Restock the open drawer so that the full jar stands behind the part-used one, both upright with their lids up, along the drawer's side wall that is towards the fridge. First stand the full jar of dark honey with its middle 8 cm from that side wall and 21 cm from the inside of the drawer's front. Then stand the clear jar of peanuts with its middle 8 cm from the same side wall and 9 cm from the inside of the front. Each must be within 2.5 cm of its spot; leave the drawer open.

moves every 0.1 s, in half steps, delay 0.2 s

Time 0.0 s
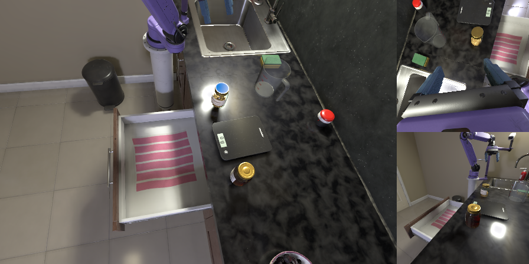C563 R529617433534583456419503442094e465569407

hold
R503506482
R511514455500502500500
R516522430500506500500
R519526412502508500500
R522530400502508500500
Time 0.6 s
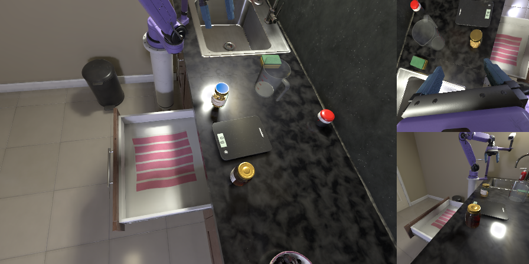C563 R531620424533583455417503444094e456569412

R522530396500508500500
R520530398500510500500
R520530398500512500500
R522530396500512500500
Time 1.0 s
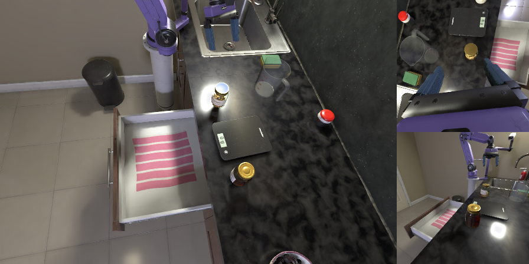C563 R535627402529584454414502450094e453565428

R522530396500510500500
R522530396500512500500
R522530398498512500500
R522530398498512502500
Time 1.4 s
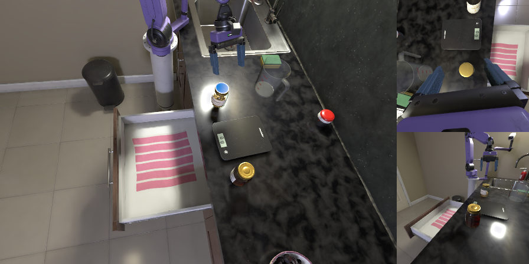C563 R540634379524585453409502458094e468561428

R522530396500512502500
R522530396500512500500
R524532399498512500500
R524532399498512500500
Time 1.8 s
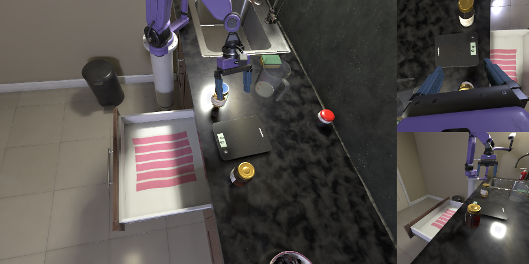C563 R544641356519585451406501466094e484562418

R524530397498510500500
R522530398498510500500
R524530399498510500500
R523528405500508500500
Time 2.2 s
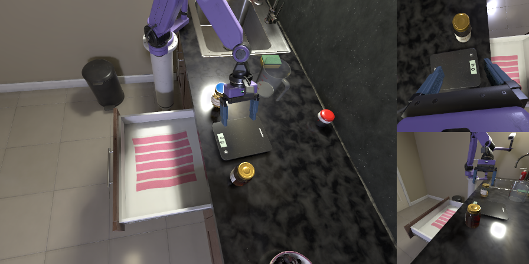C563 R549648334514585449403501474094e496569403

R521526412500508500500
R518522428498506500500
R514516448
R510508469498502500500
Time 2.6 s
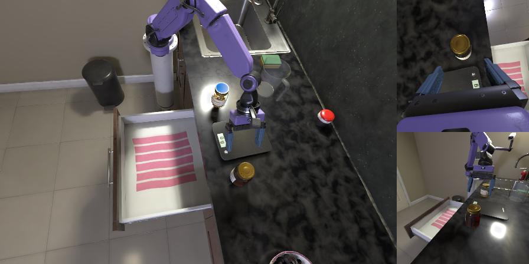C563 R553654315511585449402500480094e505579390

hold
R502500498
hold
hold
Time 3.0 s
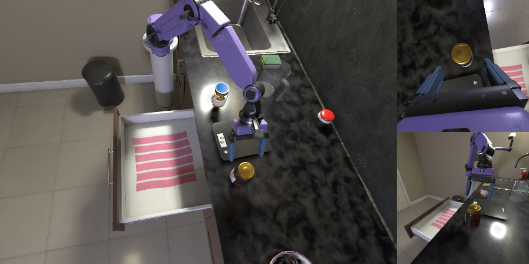C563 R554655311510585448402500481094e507582388

R504512493
R506532481
R506548469
R509558463
R510560461
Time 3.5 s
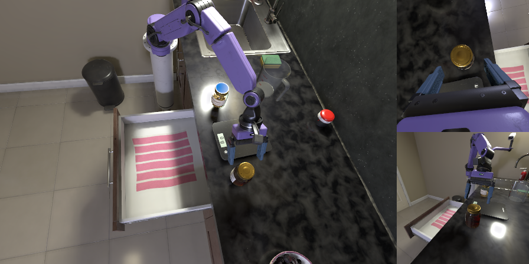C563 R555661307510585448402500480094e509586384

R509558465
R504548470
R504536478
R503520486
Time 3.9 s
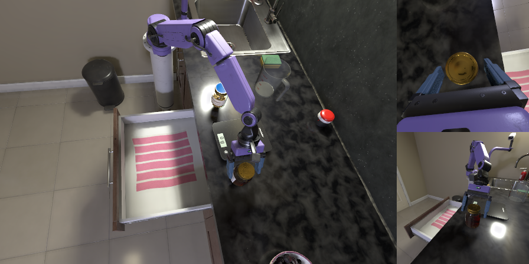C563 R556673299510585448402500480094e513597377

hold
hold
R500500500500500500460
R500500500500500500460
R500500500500500500460
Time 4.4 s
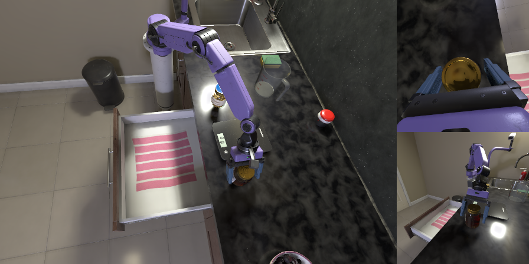C563 R557676297510585448402500480094e514599376

R500500500500500500460
R500500500500500500490
R500500500500500500490
R500496500500500500490
R500476500
R500454500
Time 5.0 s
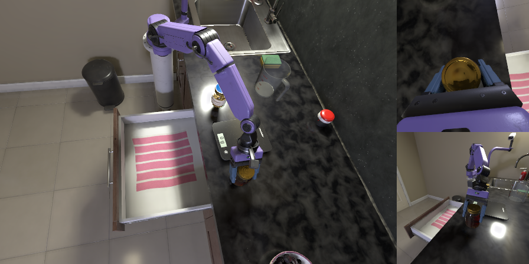C563 R557676297510585448402500480069e514599376

R502444498
R500446500
R500466500
hold
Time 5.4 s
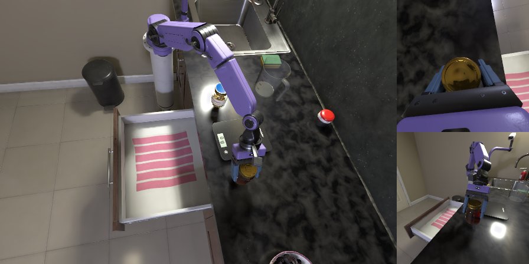C563 R557667298510585448402500480069e512595378

hold
hold
hold
hold
R472498499500502500500
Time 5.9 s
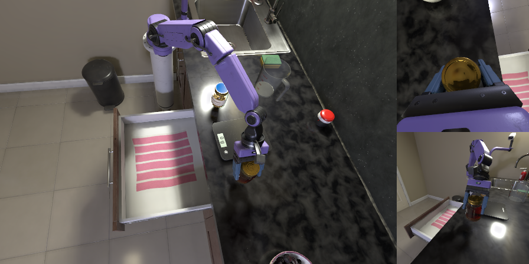C563 R557665297510585448402500480069e512595378

R444498495500504500500e460484496
R416496490500506500500
R404496491502508500500
R394498489502510500500e449468498
R396502490500512500500e453470499
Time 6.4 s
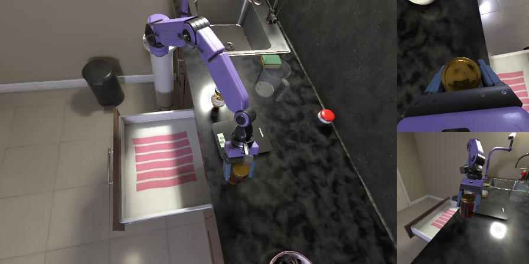C563 R543665296508585448401500484069e502590378

R398510490500512500500e458478496
R398518490502514500500e459486492
R400530491502514500500e464494487
R406540492500514500500e469502484
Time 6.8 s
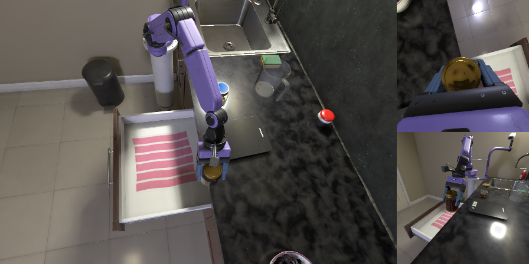C563 R520667294504585448400500493069e492585377

R416552494500514502500
R424564493500514502500
R436576494500514500500
R445586497500514500500
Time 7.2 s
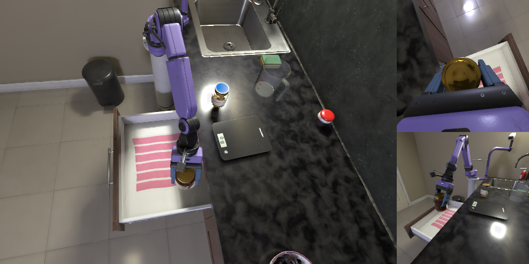C563 R500677292498585448400500503069e486588372

R462592499500514500500
R474596499500514500500
R484598499500512500500
R492598500500512500500
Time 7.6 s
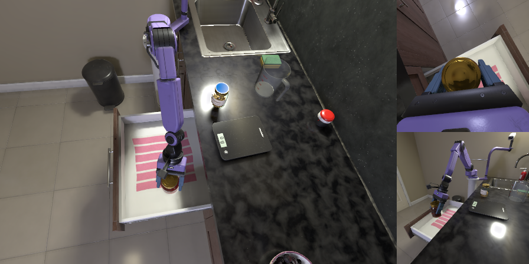C563 R489697291493585448401500514069e485600363

R498598502498512502500
R498600500498510502500
R500598500498506500500
R500596500498504500500
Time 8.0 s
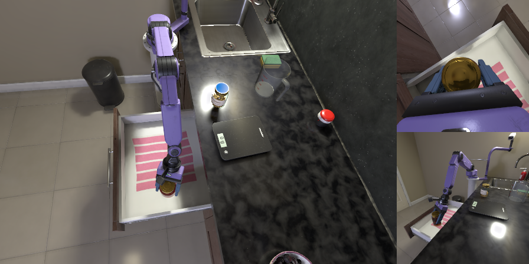C563 R488720291488585449403500522069e487618357

R502588500
R502574498500502500500
R500554498
R500536498
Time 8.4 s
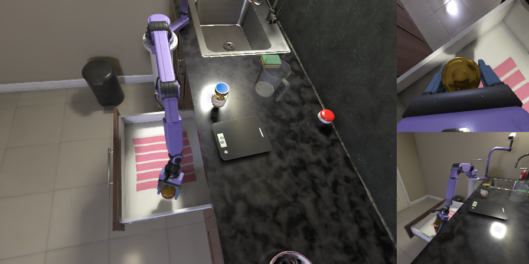C563 R487741291487585449403500525069e488637355

R502516498
hold
hold
hold
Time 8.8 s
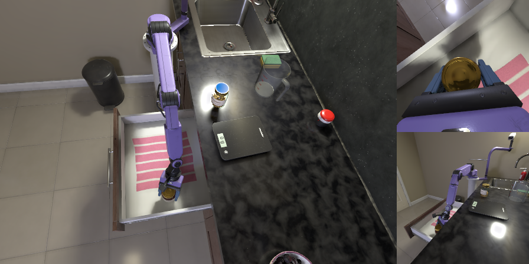C563 R488748291487585449403500526069e488643356

R500498500
R498502500
R498506500
R500510500
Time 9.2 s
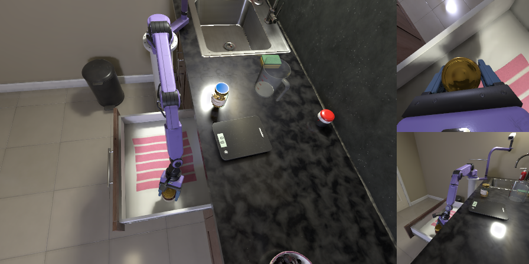C563 R488748291487585449403500526069e488643356

R502510500
R500498502
hold
hold
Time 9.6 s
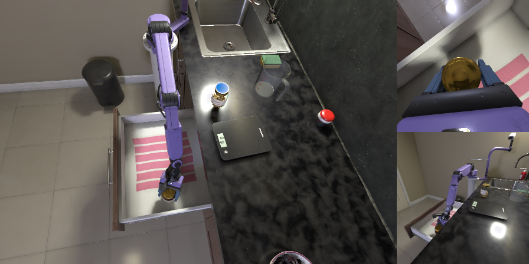C563 R487749291486585449403500526069e488644356

hold
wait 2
R502500498500500500525
hold
hold
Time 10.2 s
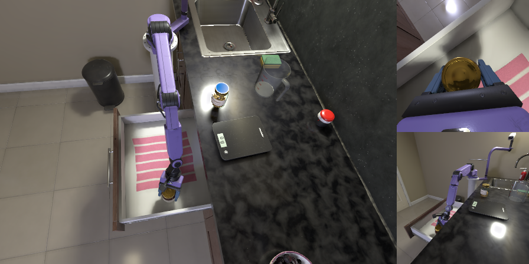C563 R487749291487585449403500526069e488644356

hold
hold
hold
R503478515
R506452530
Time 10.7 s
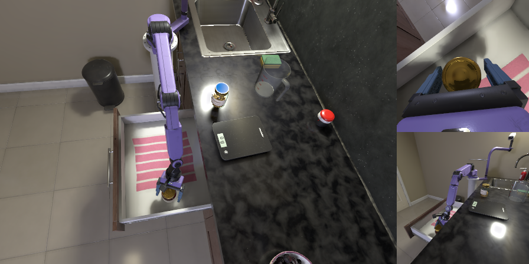C563 R488749291487585449403500526094e488644356

R508430540
R508418551
R507412556
R503412556502500500500
